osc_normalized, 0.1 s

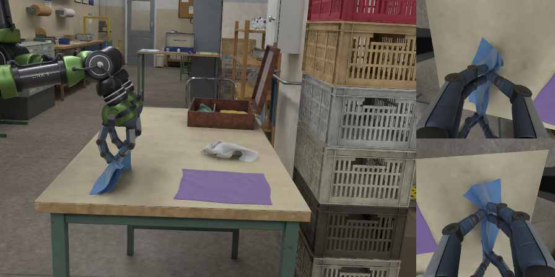R 487 -63 940, -13 1 -99, -99 1 13, 0, tips 0 -7 146, 12 9 148, -12 9 147. L 486 77 941, -13 0 -99, 99 5 -13, 0, tips 0 9 145, 12 -4 146, -12 -4 147. Base. Camera 675 -1201 1286, 5 97 -25, 100 -4 5

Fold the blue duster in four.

[0.047, 0.001, -0.035, 0.004, 0.036, 0.000, 1.00, 0.000, 0.000, 0.000, 0.000, 0.000, 0.000, 0.000, 0.000, 0.000, 0.050, 0.001, -0.036, -0.006, 0.040, 0.000, 1.00, 0.000, 0.000, 0.000, 0.000, 0.000, 0.000, 0.000, 0.000, 0.000, 0.000, 0.000, 0.000]
